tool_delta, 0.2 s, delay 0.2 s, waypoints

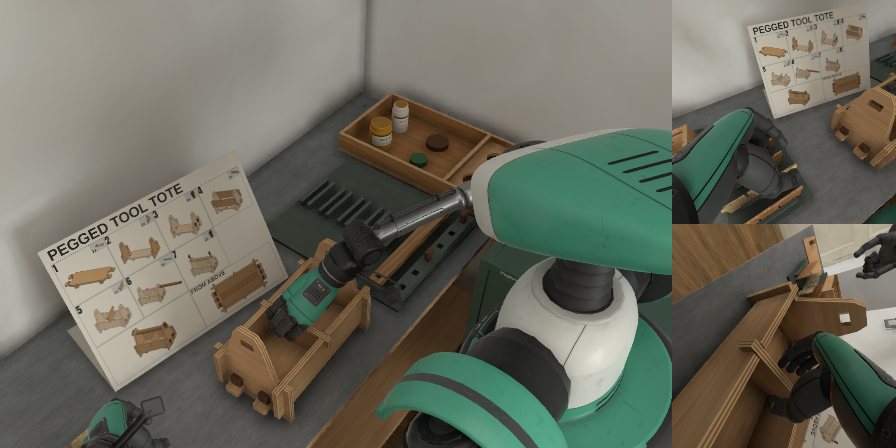R -72 1035 796, -35 88 33, -59 7 -80, 40, tips 15 19 124, 21 74 125, 4 74 125, -12 77 122, -28 80 109. L -269 937 517, 38 86 33, 65 0 -76, 20, tips 15 -22 124, 15 -71 125, 6 -44 74, -10 -40 66, -21 -39 60. Base. Camera 1131, 0 70 71, 100 0 0

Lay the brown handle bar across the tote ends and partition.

R507470449500508516500t500499500i500500500m500500500r500498500l500497500 L501501500500500499499t500500500i500500500m500500499r500501499l501500499 B500500500
